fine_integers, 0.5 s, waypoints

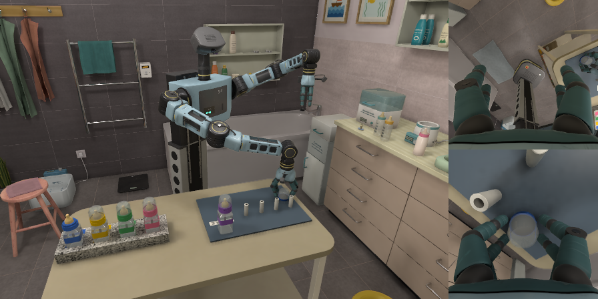R 562 1 34, 0 0 -100, -93 -36 0, 47, tips 19 -31 131, 19 32 131, -19 32 131, -19 -31 131. L 428 366 368, 0 0 -100, 52 -86 0, 112, tips 19 66 131, 19 -66 131, -19 -66 131, -19 66 131. Base. Camera 1104 -968 757, -62 66 -42, 73 69 0
56171,50,3358,25872,-17756,5,4678,1864,-3115,13060,1857,3183,13083,-1857,3153,13096,-1857,-3140,13112,42791,36562,36850,30267,8410,-22,11170,1857,6610,13104,1857,-6606,13105,-1857,-6606,13105,-1857,6614,13102,0,0,0

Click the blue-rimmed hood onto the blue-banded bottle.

56213,27,3076,25883,-17759,21,3764,1864,-2715,13060,1857,2683,13083,-1857,2653,13096,-1857,-2640,13112,42803,36565,36842,30276,8411,-24,11170,1857,6610,13104,1857,-6606,13105,-1857,-6606,13105,-1857,6614,13101,-1,7,-2
